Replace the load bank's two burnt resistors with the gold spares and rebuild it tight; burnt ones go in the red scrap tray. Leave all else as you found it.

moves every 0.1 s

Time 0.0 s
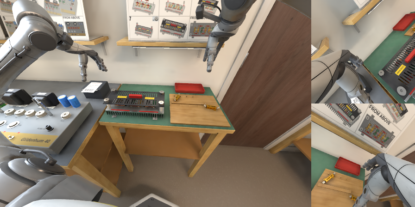C541 R555541360500600500534500594103t509490633i525612635m507613635r489613631e614517288 L427556369500600500466500406104t509510633i525388635m506387635r489387631e362556298 E520541

R501499498 L501499498
R500505490
R499514477
R498525462
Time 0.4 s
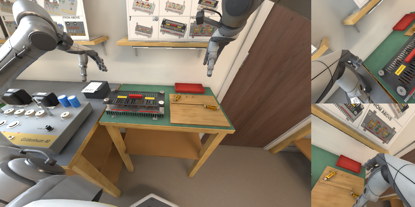C541 R554545354500600500534500594103t509490633i525612635m507613635r489613631e616519286 L427556368500600500466500406104t509510633i525388635m506387635r489387631e362556298 E520541

R498533450e522508484
R497533450e519501483
R498527458
R498517474
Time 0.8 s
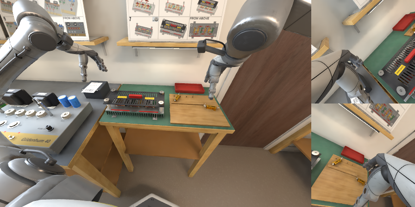C541 R553556338500600501534499594103t509490633i525612635m507613635r489613631e624520280 L427556369500600500466500406104t509510633i525388635m506387635r489387631e362556298 E520541

R499508488
L500499500
hold
hold
hold
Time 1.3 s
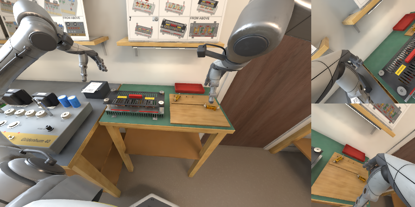C541 R553559335500600500534500594103t509490633i525612635m507613635r489613631e625521280 L427556369500600500466500406104t509510633i525388635m506387635r489387631e362556298 E520541

R501499498
R501498498
R501498498
R501498498
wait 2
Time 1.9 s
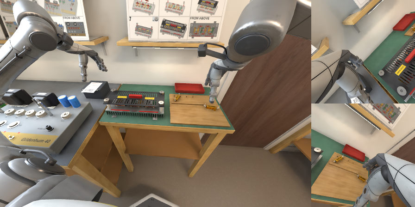C541 R553558334500600500534500594103t509490633i525612635m507613635r489613631e625521279 L427556369500600500466500406104t509510633i525388635m506387635r489387631e362556298 E520541

hold
Lr500503500
Lr499526500
Li501500500r499558481
Lr500561454
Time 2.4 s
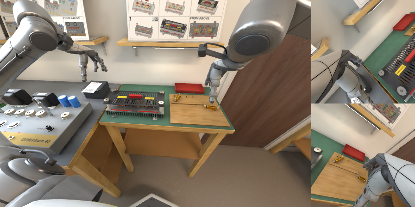C541 R553558335500600500534500594103t509490633i525612635m507613635r489613631e625521279 L427556369500600500466500406104t509510633i525388635m506387635r487420629e362556298 E520541

Lr501536447
Lr502511466
hold
Lr501500493
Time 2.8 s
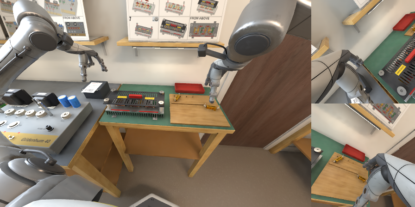C541 R553558335500600500534500594103t509490633i525612635m507613635r489613631e625521279 L427556369500600500466500406104t509510633i526388635m506387635r490457576e362556298 E520541

hold
Rr500498500
Rr499473500
Ri501500500r499442481
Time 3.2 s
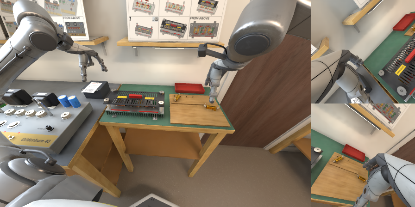C541 R553558335500600500534500594103t509490633i525612635m507613635r488594632e625521279 L427556369500600500466500406104t509510633i526388635m506387635r490456571e362556298 E520541

Rr500439454
Rr501465447
Rr502489466
Rr501498488
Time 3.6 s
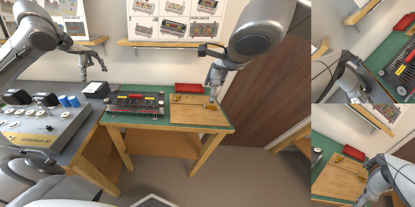C541 R553558335500600500534500594103t509490633i526612635m507613635r489543577e625521279 L427556369500600500466500406104t509510633i526388635m506387635r490456571e362556298 E520541

Rr501500493
B500499501
B500496508
B500491521
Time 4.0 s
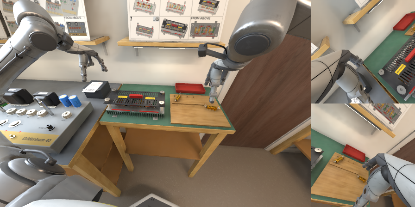C541 R553558334500600500534500594103t509490633i526612635m507613635r490544571e625521278 L427557369500600500466500406104t509510633i526388635m506387635r490456571e362556299 E520541

B500484536
B500478549
B500473560
B500470568
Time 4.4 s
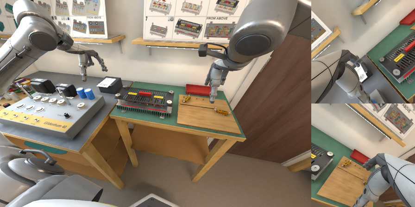C541 R553558334500600500534500594103t509490633i526612635m507613635r490544571e625521277 L427556369500600500466500406104t509510633i526388635m506387635r490456571e363556302 E520541

B501467574
B501465578
B501465579
B501466575
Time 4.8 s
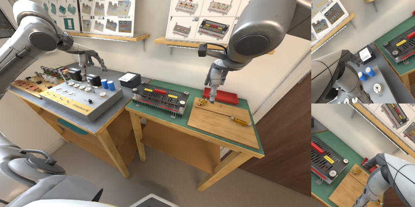C541 R553558335500600500534500594103t509490633i526612635m507613635r490544571e625521277 L427556369500600500466500406104t509510633i526388635m506387635r490456571e362556303 E520541

B501469570
B500473562
B500478551
B500483538
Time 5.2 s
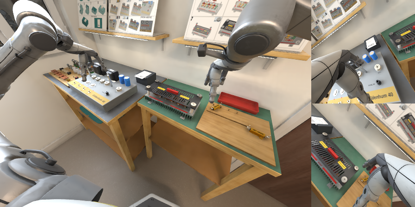C541 R553558335500600500534500594103t509490633i526612635m507613635r490544571e625521280 L427556369500600500466500406104t509510633i526388635m506387635r490456571e362556298 E520541

B500489524
hold
hold
hold
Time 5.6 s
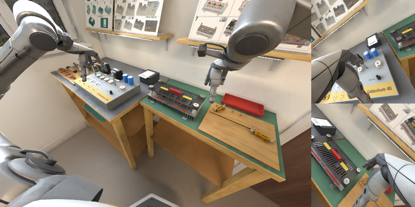C541 R553558335500600500534500594103t509490633i526612635m507613635r490544571e625521280 L427556369500600500466500406104t509510633i526388635m506387635r490456571e362556298 E520541

hold
hold
hold
E490500
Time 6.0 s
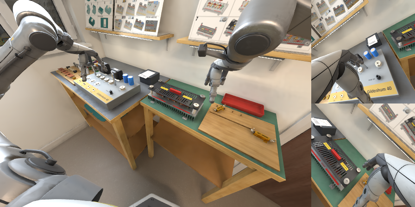C541 R553558335500600500534500594103t509490633i526612635m507613635r490544571e625521280 L427556369500600500466500406104t509510633i526388635m506387635r490456571e362556298 E520541

E465500
E435500
E413500
E413500
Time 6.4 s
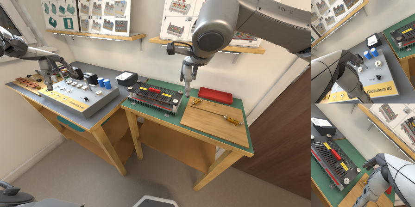C541 R525558344500600500509500600103t509490633i526612635m507613635r490544571e608521309 L394556346500600500491500400104t509510633i526388635m506387635r490456571e349556261 E505541

E435500
hold
hold
hold
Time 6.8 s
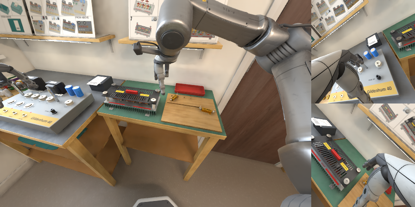C541 R504558347500600500492500600103t509490633i526612635m507613635r490544571e592521326 L375556326500600500508500400104t509510633i526388635m506387635r490456571e345556235 E495541

hold
hold
hold
R500502500500507500500t500503501i500499500m500499500e493492500 L509501505500508500500t500497501i500501501m500501500
R499505500500516500500t501506501i500495501m500496500e485482499 L517504511500516500500t501494501i500505501m500504500
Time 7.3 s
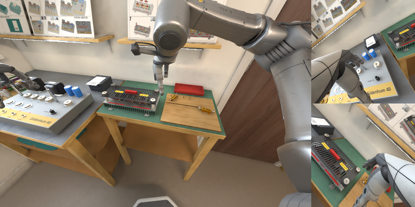C541 R503559347500600500498500600103t509491634i526611635m507612635r490544571e591520327 L377557327500600500501500400104t509509634i526389635m506388635r490456571e345556235 E495541

R497507501500524500500t501509500i500492500m500493500e477471497 L525507517500524500500t501491501i500508501m500508500
R496509502500529500500t502510500i500491500m500490500e470465495 L530509521501530500500t502490500i500509500m500510500
R496510502501532500500t502509500i500491500m500489500e465463493 L534509524501533500500t502491499m500510500
R496510502501532500500t502510500i500491500m500489500e462466492 L535510524501534499500t501491500m500510500e507515543
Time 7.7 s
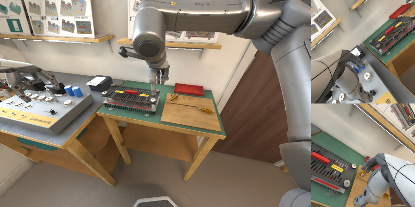C541 R502563348500600500539500592079t511504634i526599636m506599635r490544571e580506324 L389561336499600500461499408079t511496634i526400636m506400635r490456571e346556244 E495541

R497510502500532500500t502510500i500490500m500490500e460469491 L535509524501534499500t501491500i500503499m500510500e511519549
R497510503500533500500t502511500i500489500m500490500e459472490 L535509525501534499500t502490500i500507499m500511500e515520552
R497510502500533500500t502510500i500489500m500490500e458478490 L535509525501533500500t502490500i500509499m500511500e519518553
R496509502500532500500t502510500i500489500m500489500e459485492 L535510524501533500500t502490500i500510500m500511500
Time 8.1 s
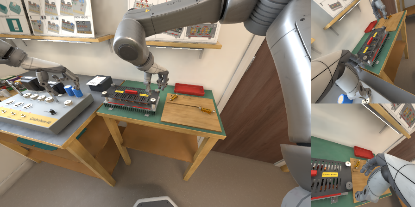C541 R500568349500600500577500564052t513517634i526585636m506586635r490544571e564494320 L403565346500600500422500437056t513484634i526409635m506414635r490456571e352563264 E495541

R496509502500532500500t501509500i500490500m500489500e463494497 L535509524500533500500t501491500i500510500m500511500
R496510502501532500500t501508500i500495500m500495500e465500500 L535509524500534500500t501491500i500511500m500505500
R497511502500532500500t500502500i500495500m500495500e469504501 L535509524501533500500t500498500i500511500m500505500
R497510502500530500500t500502500m500496500e472505501 L535510523501533499500t500498500i500505500e531496545
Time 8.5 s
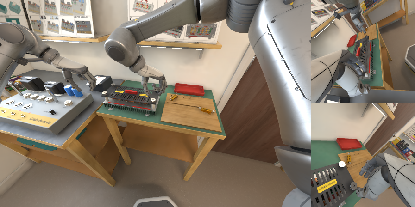C541 R498572350500600500597500523035t514525634i526576636m506577635r490544571e550493319 L417570357500600500402500480037t514476634i526422635m506423635r490456571e363567286 E495541

R498507501500524500500t500504499i500496499m500497499e477503499 L534509523500532500500t500498500i500504500e530485540
R499505500500517500500t502520495i499489497m500490497r500500498e484505501 L532508522500531500500t501488498i499505499m500505498r500500499e529477536
R500502500500509500500t500501500i500501500m500499500r500499500 L526506517501525500500t500501500i500501500m500501500r499500500e524478528
Rt500507499i499497500m500496500r500500499 L519504512501518500500t500496500i500502500m500502500e519483520
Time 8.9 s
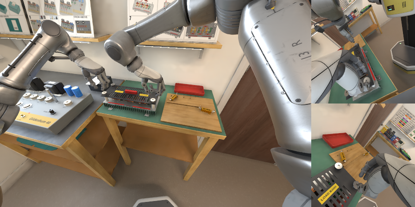C542 R497574351501600500600499502021t516534633i525571635m506571634r490543570e544494318 L428574365500600499402500521029t515471634i525426635m506427635r489456571e374559300 E495541

Rt498490502i500505501m500505501r500500501 L511501506501510500500t499504501i501499501m500498501r500500501e513491513
Rm500503501
Ri501504501
hold
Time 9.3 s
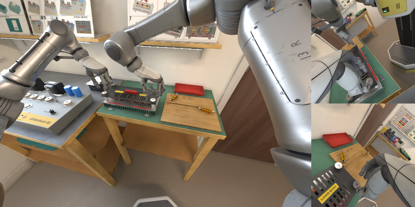C541 R497574351501600500600499502031t515527634i526575635m506574635r490544571e544494318 L430574366500600500404500526031t515473634i526425636m506425635r489456572e377557303 E495541

hold
L501499499
hold
L501498498
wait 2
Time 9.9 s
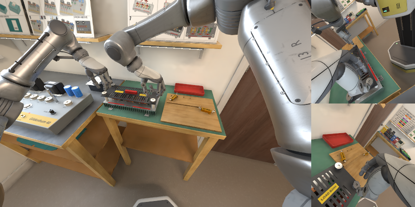C542 R497574351501600500600499502032t515526634i526575636m506574635r490544571e544494318 L430574366500600500403500526032t515473634i526425636m506425635r489456572e377557302 E495541

hold
R500508499 L500507500
R500515499 L500515500
R500518499 L500518500
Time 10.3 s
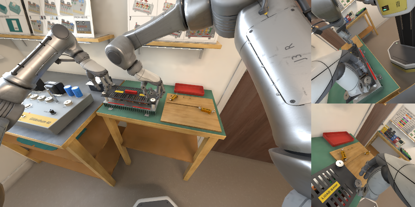C541 R497578351501600500600499502032t515526634i526575636m506574635r490544571e543495319 L429578367500600500403500526032t515473634i526425636m506425635r489456572e377558302 E495541

R500515499t500501501i500497500m500498500 L501516500t500498500i500503500m500502500
R501511499500501501500t501504501i500494500m500495500 L501511499t501494500i500507500m500505500
R502506499t501505500i500494500m500495500 L501507498500501500500
R502502499t501506500i500494500m500495500 Lt501495500i500507499m500505500
